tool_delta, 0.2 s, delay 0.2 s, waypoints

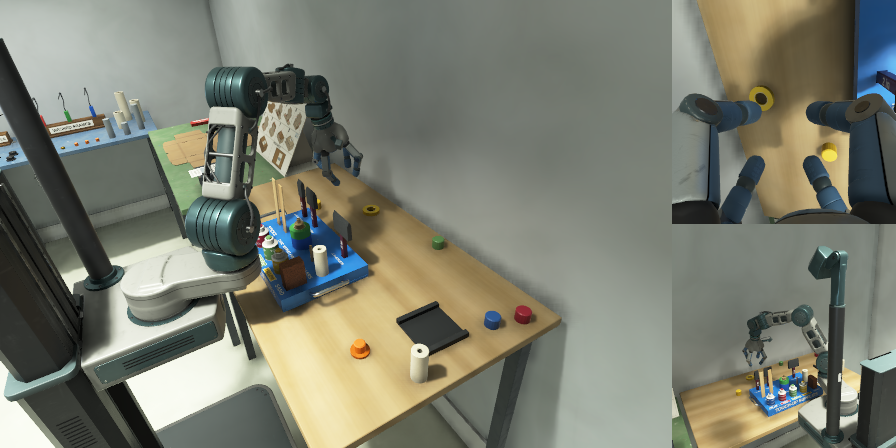R -23 501 1085, 24 96 12, -88 16 44, 68, tips 0 -44 157, 43 0 157, 0 43 157, -44 0 157. Base. Camera 676, -4 53 85, 100 8 0

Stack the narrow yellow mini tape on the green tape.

R455469580486519508499i499500500m500500500r500500500 B500500500
